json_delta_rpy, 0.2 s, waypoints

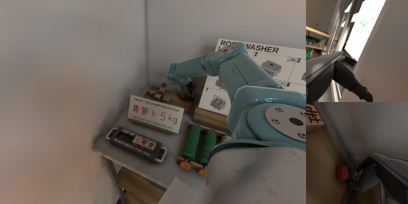R 364 -711 32, -44 -10 -89, 23 -97 0, 13, tips 15 26 125, 16 65 125, 7 44 72. L 345 297 83, 92 16 -35, 12 -98 -16, 96, tips 15 12 123, 21 -106 124, 4 -106 125. Base. Head -50 41. Camera 110 -65 547, 48 -59 -65, -77 -64 0

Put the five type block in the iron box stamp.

{"right": {"position": {"x": 0.0, "y": 0.0, "z": 9.0}, "grip": 0.00, "thumb": {"thumb_x": 2.0, "thumb_y": 20.9, "thumb_z": -6.0}, "index": {"index_x": 2.7, "index_y": -19.9, "index_z": -6.0}, "middle": {"middle_x": 0.0, "middle_y": 0.0, "middle_z": -2.4}}, "base": {"forward": -0.1, "left": 0.0, "turn_left": 0.0}, "head": {"pan": 0.1, "tilt": 0.0}}
